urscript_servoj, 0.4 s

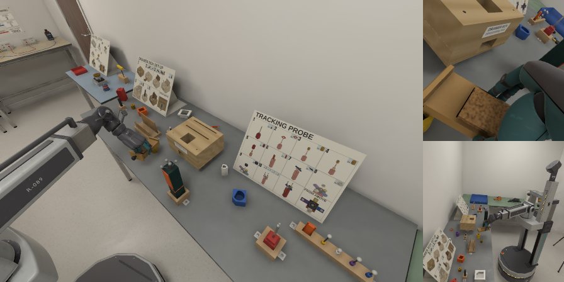R joints -11 85 67 -37 -87 105, 624 -7 101, 11 2 -99, 1 -100 -2, 53, tips 15 14 122, 24 82 123, 7 81 123, -8 29 64, -17 31 56. Torso joints 664. Base. Camera 202 -598 756, 63 33 -70, 41 -91 -6
servoj([-0.1833, 1.4904, 0.067, -0.6373, -1.5180, 1.8248])
rq_move(110)
set_thumb([0.015, 0.014, 0.122])
set_index([0.024, 0.082, 0.123])
set_middle([0.007, 0.081, 0.123])
set_ring([-0.008, 0.029, 0.064])
set_little([-0.017, 0.031, 0.056])
set_torso([0.664])
set_base([0.000, 0.000, 0.0000])

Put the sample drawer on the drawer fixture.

servoj([-0.0331, 1.4689, 0.074, -0.6254, -1.6024, 1.9325])
rq_move(150)
set_thumb([0.018, 0.049, 0.111])
set_index([0.023, 0.062, 0.121])
set_middle([0.005, 0.061, 0.118])
set_ring([-0.009, 0.029, 0.063])
set_little([-0.016, 0.031, 0.057])
